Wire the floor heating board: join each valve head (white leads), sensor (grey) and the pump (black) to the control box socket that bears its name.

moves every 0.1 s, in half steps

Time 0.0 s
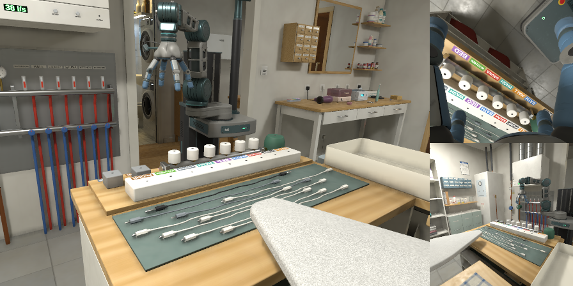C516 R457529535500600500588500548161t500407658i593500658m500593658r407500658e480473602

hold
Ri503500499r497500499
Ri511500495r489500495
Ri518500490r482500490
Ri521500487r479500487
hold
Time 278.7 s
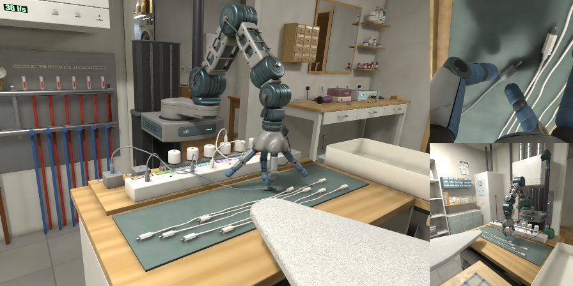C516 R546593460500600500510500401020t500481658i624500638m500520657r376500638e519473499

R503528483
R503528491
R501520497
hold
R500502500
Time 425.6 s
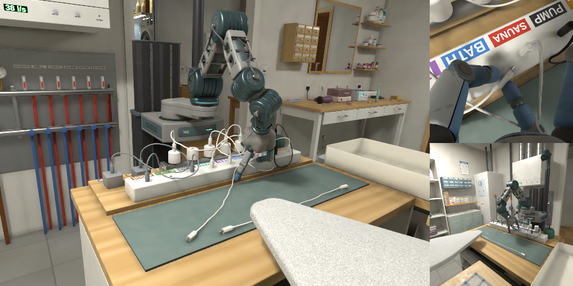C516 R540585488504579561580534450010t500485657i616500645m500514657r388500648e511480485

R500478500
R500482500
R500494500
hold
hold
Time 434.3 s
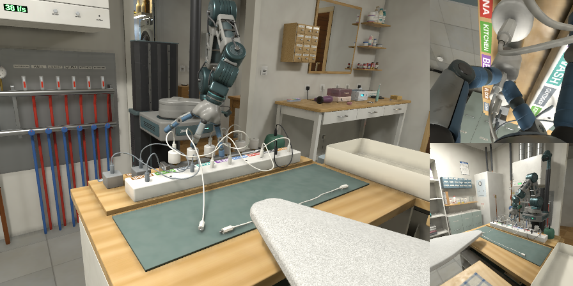C516 R486575494462593502494500400008t500487656i610500649m500514656r390500649e506462540

Rt500492502i518500486m500507501r484500488
Rt500493501i509500493m500507501r489500491
Rt500498501i505500496m500504501
Rm500501500
Rt500501500
Rm500499500
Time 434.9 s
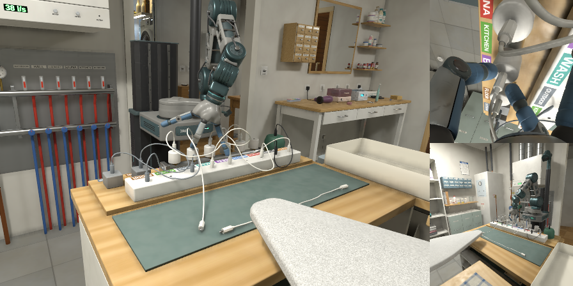C516 R486575494462593502494500400022t500480658i624500639m500520658r376500638e506462540

R497488499
R488452501
R477418501499502496500
R467400505500502486500
R468396507501500476500
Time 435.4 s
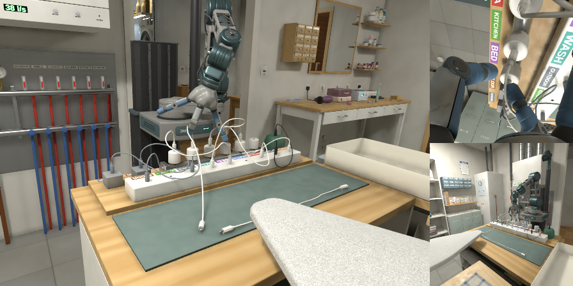C516 R482561495467594502494499400021t500480658i624500638m500520658r376500638e502460552

R492394503500496471500
R523402502499494469500
R559424502501490473500
R583450502503486476500
R602478502502484482500
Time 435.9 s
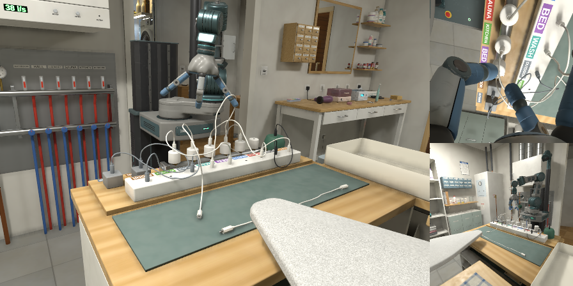C516 R491539495491600500501500400021t500480658i624500638m500520658r376500638e499460566

R611496501501484487500
R616504498502486492500
R618504496502486492500i504500496
R619504495501486490500i510500491
R621502494499486488500i515500488
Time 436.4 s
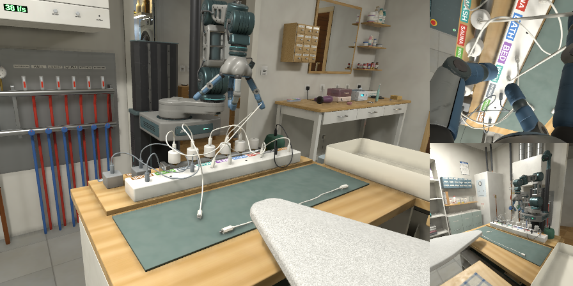C516 R520541495494600500513501401021t500480658i602500654m500520658r376500638e500459561

R626500491499486488500i524500481
R628498487499486488500i535500474e538504460
R617508485501486490500i514500488e545510456
R609516480500486493500i502500498
R609524476501486494500i498500502
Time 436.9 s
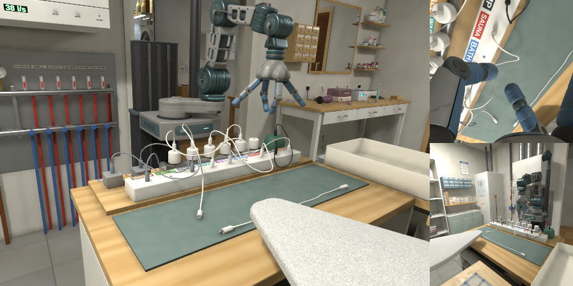C516 R552542492498600500526501403021t500480658i627500636m500520658r376500638e512461549

R608532474499486496500i498500502
R605538474499486496500
R602544473499486496500i499500501
R599552468501486497500
R595558466499486498500
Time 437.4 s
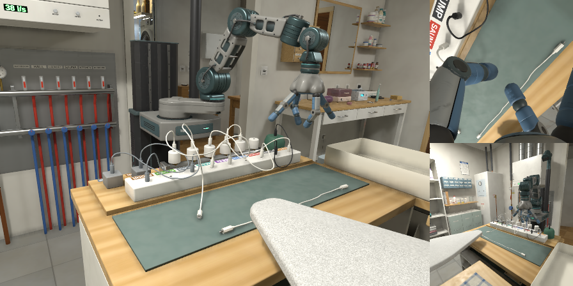C516 R579553485499600501538501408021t500480658i624500638m500520658r376500638e529472533

R591564466499486498500
R586568467498488497500
R579576464499490496500
R569584464501492497500
R554594469499492498500
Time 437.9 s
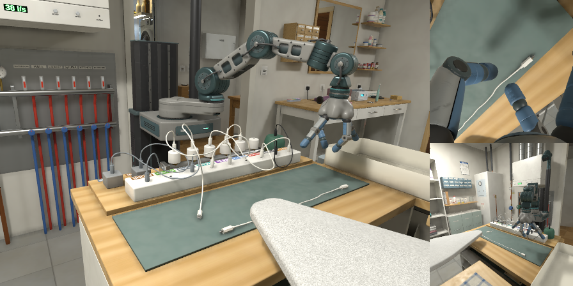C516 R601571477499600501547501412021t500480658i624500638m500520658r376500638e546492519

R536596478
R517584489
R503562493
R498532494
R498510497
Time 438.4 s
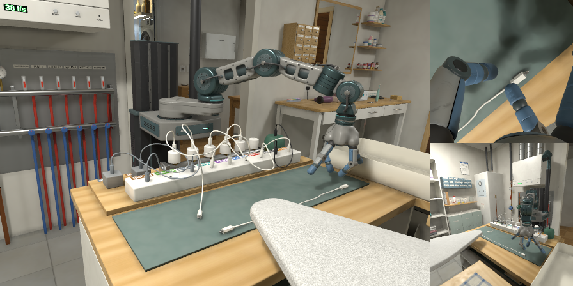C516 R606590474499600500549500413021t500480658i624500638m500520658r376500638e550505514

hold
hold
hold
B505500500
B514500500
